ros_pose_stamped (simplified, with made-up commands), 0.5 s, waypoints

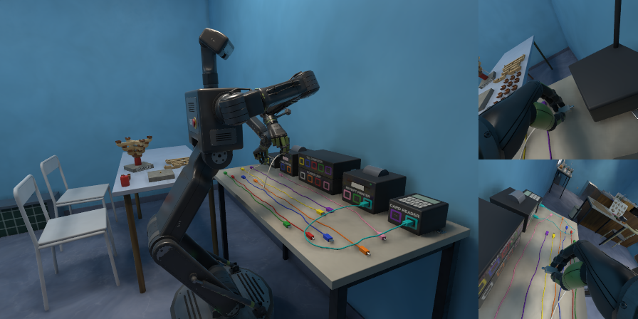R 345 -40 190, 15 -9 -98, -20 -98 5, 6, tips 14 36 124, 25 57 126, 7 57 125, -10 43 56, -22 42 51. L 423 324 42, 17 9 -98, 12 -99 -7, 6, tips 15 -37 124, 23 -59 126, 6 -57 124, -10 -43 56, -22 -41 51. Base. Camera -278 -1049 444, 35 91 -24, 93 -37 -5
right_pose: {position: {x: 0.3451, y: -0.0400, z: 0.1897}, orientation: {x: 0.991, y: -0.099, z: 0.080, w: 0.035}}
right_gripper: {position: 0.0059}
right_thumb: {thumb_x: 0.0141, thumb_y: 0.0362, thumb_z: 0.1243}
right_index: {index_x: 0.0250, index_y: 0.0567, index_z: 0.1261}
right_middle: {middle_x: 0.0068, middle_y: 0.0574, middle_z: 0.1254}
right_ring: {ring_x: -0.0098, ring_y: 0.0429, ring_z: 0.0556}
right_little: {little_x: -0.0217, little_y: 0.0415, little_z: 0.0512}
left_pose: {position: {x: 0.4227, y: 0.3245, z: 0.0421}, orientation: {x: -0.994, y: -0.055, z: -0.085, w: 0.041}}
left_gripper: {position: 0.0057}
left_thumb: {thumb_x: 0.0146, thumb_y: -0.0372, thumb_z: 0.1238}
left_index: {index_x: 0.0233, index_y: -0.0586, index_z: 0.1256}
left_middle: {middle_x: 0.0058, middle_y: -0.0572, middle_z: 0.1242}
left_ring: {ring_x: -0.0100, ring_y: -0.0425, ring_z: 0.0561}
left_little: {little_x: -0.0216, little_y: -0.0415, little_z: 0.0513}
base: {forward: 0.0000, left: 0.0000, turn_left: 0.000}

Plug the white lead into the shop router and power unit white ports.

right_pose: {position: {x: 0.3452, y: -0.0400, z: 0.1897}, orientation: {x: 0.991, y: -0.099, z: 0.080, w: 0.035}}
right_gripper: {position: 0.0000}
right_thumb: {thumb_x: 0.0166, thumb_y: 0.0556, thumb_z: 0.1172}
right_index: {index_x: 0.0220, index_y: 0.0453, index_z: 0.1219}
right_middle: {middle_x: 0.0059, middle_y: 0.0490, middle_z: 0.1213}
right_ring: {ring_x: -0.0099, ring_y: 0.0432, ring_z: 0.0552}
right_little: {little_x: -0.0211, little_y: 0.0407, little_z: 0.0519}
left_pose: {position: {x: 0.4480, y: 0.3255, z: 0.0418}, orientation: {x: -0.994, y: -0.061, z: -0.084, w: 0.037}}
left_gripper: {position: 0.0000}
left_thumb: {thumb_x: 0.0181, thumb_y: -0.0608, thumb_z: 0.1131}
left_index: {index_x: 0.0209, index_y: -0.0443, index_z: 0.1201}
left_middle: {middle_x: 0.0054, middle_y: -0.0476, middle_z: 0.1193}
left_ring: {ring_x: -0.0105, ring_y: -0.0422, ring_z: 0.0566}
left_little: {little_x: -0.0213, little_y: -0.0415, little_z: 0.0514}
base: {forward: 0.0000, left: -0.0001, turn_left: 0.000}
